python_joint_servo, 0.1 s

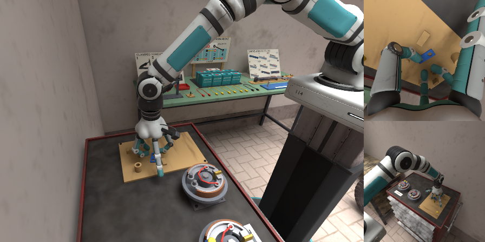R joints 17 57 79 0 44 7, 662 -178 22, 0 0 -100, 91 -41 0, 29, tips 0 -23 133, 112 -36 130, 13 18 133, -13 19 133, -109 -35 133. Torso joints 881. Base. Camera 811 324 476, -39 -76 -52, -90 43 5
arm.servo_j([0.289, 0.998, 1.377, 0.003, 0.767, 0.127])
arm.gripper.move(0.029)
arm.move_thumb(0.000, -0.023, 0.133)
arm.move_index(0.112, -0.036, 0.130)
arm.move_middle(0.013, 0.018, 0.133)
arm.move_ring(-0.013, 0.019, 0.133)
arm.move_little(-0.109, -0.035, 0.133)
torso.move(0.881)
base.move(0.000, 0.000, 0.000)

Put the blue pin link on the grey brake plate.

arm.servo_j([0.289, 1.019, 1.369, 0.003, 0.753, 0.127])
arm.move_thumb(0.000, -0.022, 0.133)
arm.move_index(0.113, -0.037, 0.128)
arm.move_middle(0.013, 0.018, 0.132)
arm.move_ring(-0.013, 0.018, 0.132)
arm.move_little(-0.113, -0.036, 0.128)
